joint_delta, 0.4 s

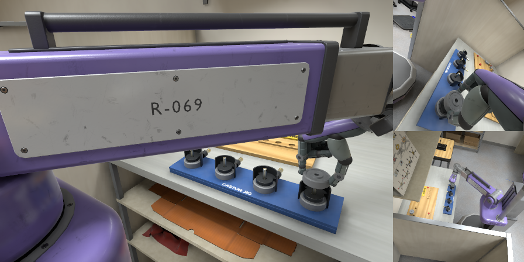R joints 40 87 72 33 -105 -115, 478 -246 93, 0 0 -100, 20 98 0, 23, tips 14 15 122, 14 72 123, 7 33 70, -8 29 64, -17 31 57. Torso joints 598. Base. Camera 28 -292 365, 75 54 -39, 57 -82 -7

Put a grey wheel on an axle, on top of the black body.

R500495501499504498485t501523494i504474494m500500500r500500499l500500501 B500500500
